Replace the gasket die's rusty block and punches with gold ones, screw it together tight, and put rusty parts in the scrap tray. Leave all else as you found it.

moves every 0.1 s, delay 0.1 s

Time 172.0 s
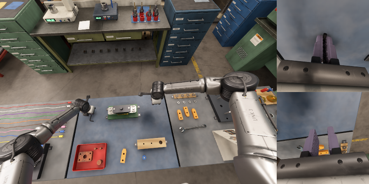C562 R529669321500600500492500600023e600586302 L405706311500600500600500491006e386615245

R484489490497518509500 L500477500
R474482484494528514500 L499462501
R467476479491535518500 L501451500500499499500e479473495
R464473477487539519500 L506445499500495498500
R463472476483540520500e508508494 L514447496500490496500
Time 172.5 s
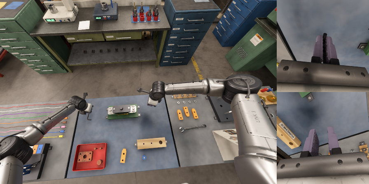C562 R519662314481598496528510596023e603588300 L405691311500600501600500492006e380607243

R463471475480540519500 L527453493500482492500
R463471476477538519500 L538460490499474488500
R464472476475535518500 L548471487498467485500
R467474478474531516500 L553480485496463483500
R475479483478524512500 L557486485494461481500
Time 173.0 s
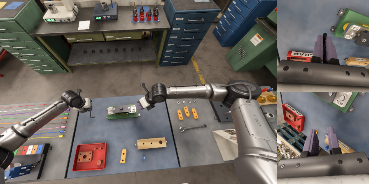C562 R500647302444582489570554547023e606594297 L420668307515599503595485528006e373600238

R483486489484516508500 L557488485492461480500
R491493495492508504500 L558489485489462480500e505513497
R497498498 L558488485486463479500
L557488486484463479500
L556488485482465479500
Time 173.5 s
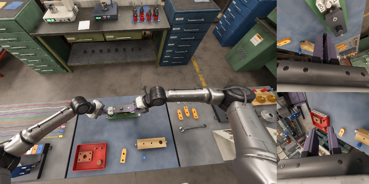C562 R492641297431571486570570513023e605599296 L450662299544589508545470584006e375607235

L555488485481468480500
L550488486481471481500
L538491490485478485500
L526494493489486489500
L513497497494493494500
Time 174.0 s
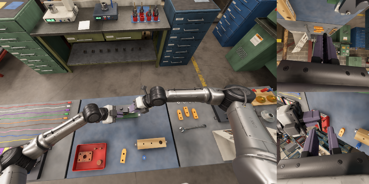C562 R492641297431571486570570514023e605599296 L476656292566574513487494599006e382618234

L504499499
hold
L499500500500500500500
R499500500
R495505499
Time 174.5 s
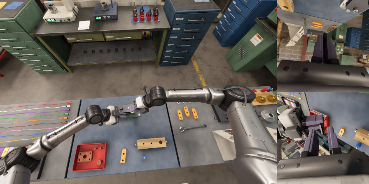C562 R492641297431571486570570514023e605599296 L479655291569571513481500598006e383620234

R490510498
R487514497
R486514497
R487513498
R489510498
